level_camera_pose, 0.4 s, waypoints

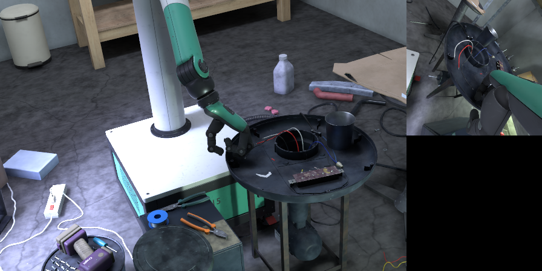R -21 842 1298, -22 95 -22, 96 17 -22, 12, tips 24 35 133, 26 81 136, 8 55 93. Camera 1303, -5 51 86, 99 11 0
R495711575478595478596517478012t500500500i500500500m500500500

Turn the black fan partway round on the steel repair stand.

R495711575478595479596517478005t500505500i501495500
